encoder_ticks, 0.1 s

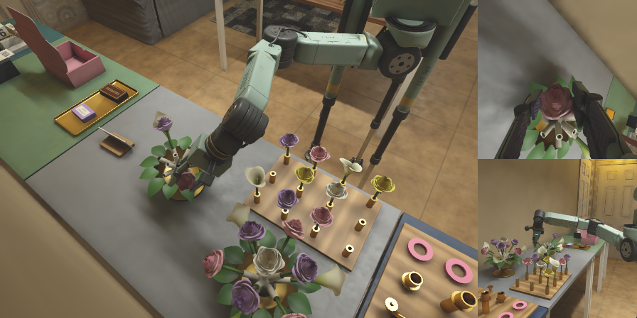R joints 71 98 -83 79 -120 89 -5, 783 -448 161, 22 -57 -79, 12 -79 60, 45. Torso joints 574. Base. Camera 1098 -185 737, -57 -22 -79, -32 95 -3
2861,3157,1099,2947,679,3058,1996,45,574,0,0,2048

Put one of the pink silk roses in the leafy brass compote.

2860,3157,1097,2945,678,3060,1999,43,574,0,0,2048
